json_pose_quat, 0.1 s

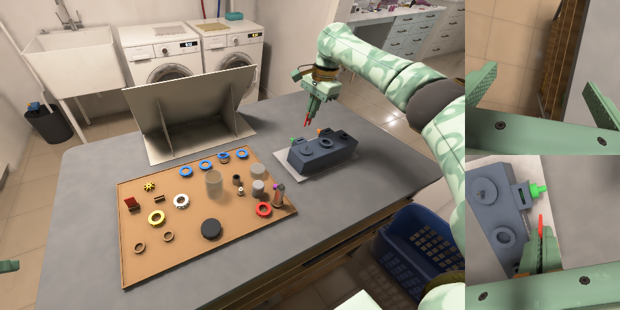R 575 -508 155, 1 1 -100, 100 0 1, 3. L 476 363 80, 42 0 -91, 0 -100 0, 110. Base. Head -25 44. Camera 162 -35 525, 65 -30 -70, -42 -91 0
{"right": {"position": [0.575, -0.508, 0.155], "rotation": [0.000, -0.707, -0.707, -0.007], "gripper": 0.003}, "left": {"position": [0.476, 0.363, 0.080], "rotation": [0.000, 0.976, 0.000, 0.217], "gripper": 0.110}, "base": [0.000, 0.000, 0.000], "head": [-0.437, 0.769]}

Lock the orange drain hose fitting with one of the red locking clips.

{"right": {"position": [0.556, -0.566, 0.160], "rotation": [-0.001, -0.708, -0.706, -0.006], "gripper": 0.000}}
